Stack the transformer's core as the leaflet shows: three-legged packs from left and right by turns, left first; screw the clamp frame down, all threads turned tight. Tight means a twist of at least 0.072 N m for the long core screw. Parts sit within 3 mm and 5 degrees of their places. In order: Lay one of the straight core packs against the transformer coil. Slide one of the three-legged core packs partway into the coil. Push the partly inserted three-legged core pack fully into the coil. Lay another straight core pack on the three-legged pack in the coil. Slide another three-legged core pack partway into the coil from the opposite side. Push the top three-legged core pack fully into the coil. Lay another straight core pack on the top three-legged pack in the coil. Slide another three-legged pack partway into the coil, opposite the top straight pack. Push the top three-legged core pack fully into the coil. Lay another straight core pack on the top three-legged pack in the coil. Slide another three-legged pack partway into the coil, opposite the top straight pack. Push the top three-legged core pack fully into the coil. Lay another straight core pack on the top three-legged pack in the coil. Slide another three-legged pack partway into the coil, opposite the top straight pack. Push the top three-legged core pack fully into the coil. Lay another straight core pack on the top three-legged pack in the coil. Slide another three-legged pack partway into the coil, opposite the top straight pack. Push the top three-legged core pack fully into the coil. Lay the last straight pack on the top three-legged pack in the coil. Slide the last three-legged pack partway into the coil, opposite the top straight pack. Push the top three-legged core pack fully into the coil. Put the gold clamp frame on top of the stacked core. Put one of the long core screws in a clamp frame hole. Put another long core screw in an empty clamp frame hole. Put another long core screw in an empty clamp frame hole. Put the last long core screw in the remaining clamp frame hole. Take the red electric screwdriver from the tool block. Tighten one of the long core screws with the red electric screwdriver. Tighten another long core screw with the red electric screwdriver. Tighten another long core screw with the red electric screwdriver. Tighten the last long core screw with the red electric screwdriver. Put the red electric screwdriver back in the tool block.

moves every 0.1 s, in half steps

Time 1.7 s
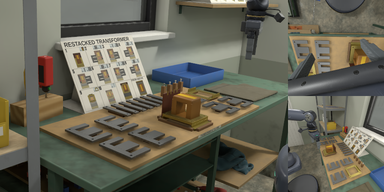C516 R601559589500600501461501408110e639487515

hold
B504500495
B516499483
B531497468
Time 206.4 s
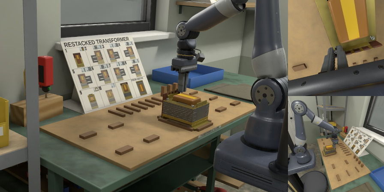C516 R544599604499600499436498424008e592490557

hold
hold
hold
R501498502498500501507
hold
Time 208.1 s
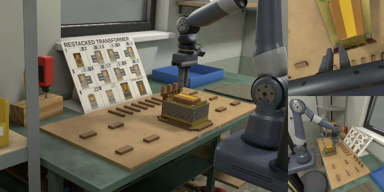C516 R544593604498600498436497424015e594488555

R502454499e503458497
R503450500e505458496
R501454502e503458497
R500458500e500460500
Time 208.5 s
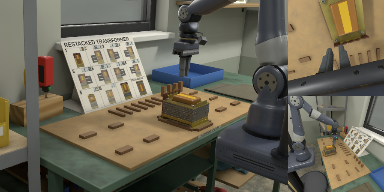C516 R544582604498600498435497424015e595479554

R500464500e498460501
R501476502e494464505
Re495480504
hold
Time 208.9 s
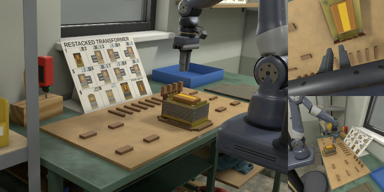C516 R544578604498600498436497424015e594472555

R502500499
hold
hold
R475492511503498500500
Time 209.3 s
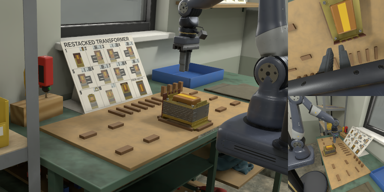C516 R543578604498600498436498424015e594473555

R446488522504494502500
R422486532504490505500
R410482536504490505540
R407480539504490505540
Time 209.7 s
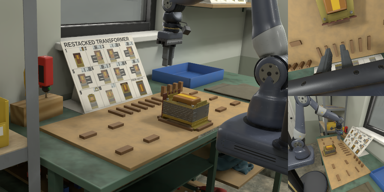C516 R525574612496600501441499419026e585476561

R407480539505488506540
R406480538505488506534
R408480536505490506500
R409480538504490507500
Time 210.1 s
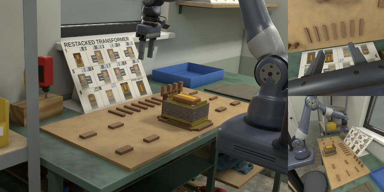C516 R504570620492600504448499415062e573482568

R407480539504490507500
R407480539505490506500
R406480538505488506500
R408480536504488507500
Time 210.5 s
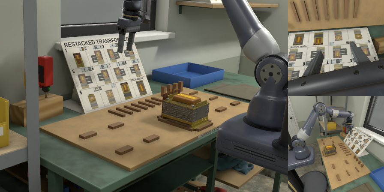C516 R483566629488599506456500410064e560493575

R410480536504490507500
R428484529504492505500
R449488520504494505500
R475490511
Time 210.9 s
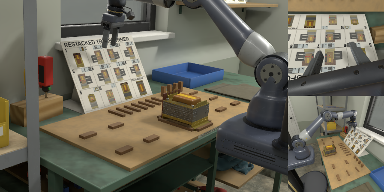C516 R469563634485599507460501408064e548507581

hold
hold
R503498500
hold
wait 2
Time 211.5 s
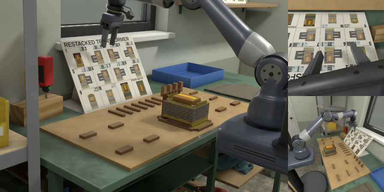C516 R469563635484598508460501408064e548508582

R504498499
hold
hold
hold
B500503500
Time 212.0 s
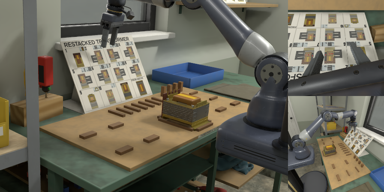C516 R469563635484598508460501408064e548508582

B502511500
B504524500
B506536500
B508546500
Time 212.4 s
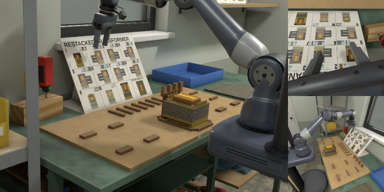C516 R460563627484598507460501408064e540508575

B509553500
B510559500
B510561500
B510562500
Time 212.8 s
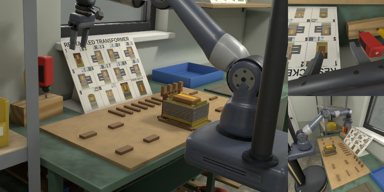C516 R439563610484598508460501408064e521508559

B510559500
B509553500
B508545500
B506537500
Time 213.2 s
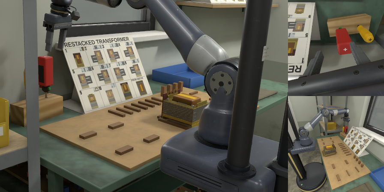C516 R422563595484598508460501408064e503508543

B504526501
B502513501
hold
hold
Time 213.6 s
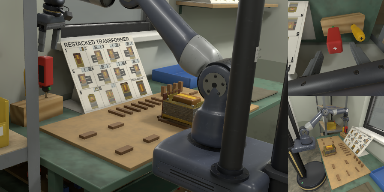C516 R418563592484598508460501408064e497507539

hold
hold
hold
hold
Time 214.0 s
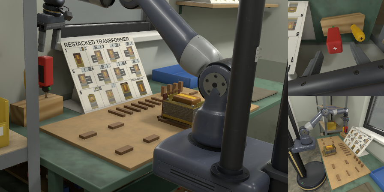C516 R418563591484598508461501408064e497508539

R501514504500514500500
R498532507500526500500
R495552507499522498500
R494562508500514500500
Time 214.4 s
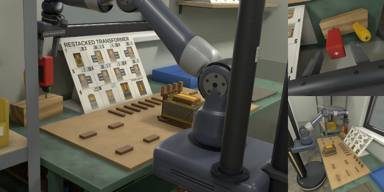C516 R417572593486599509448501415064e495510539

R492572509
R492574506500502500500
R494564505
R495546504
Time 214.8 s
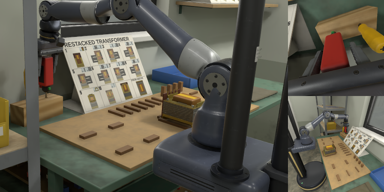C516 R415587595486599510446501416064e492516541

R500522503
R503506500
hold
R503498500500500500460
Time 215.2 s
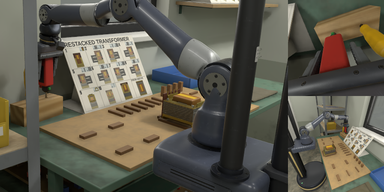C516 R414589595486599510446501416064e492517542

R503498500500500500460
R502498499500500500460
R502498499500500500460
R503498500501500502460
